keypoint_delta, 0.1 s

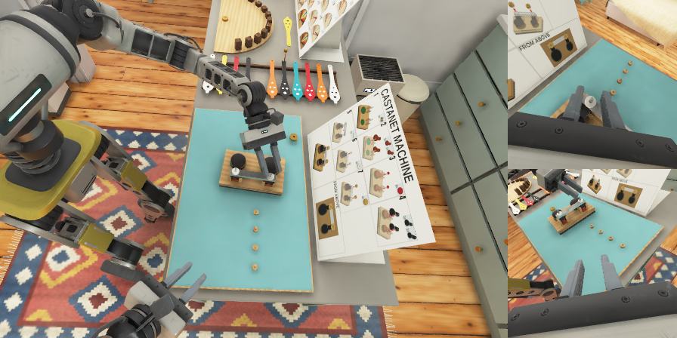R -76 594 65, 49 57 65, 80 0 -60, 29. L 103 634 339, 32 58 -75, -92 -1 -40, 29. Base. Camera 745, 7 88 47, 100 -8 0

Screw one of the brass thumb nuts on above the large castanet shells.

R500500500 L501479507524512515517512529 B500500500
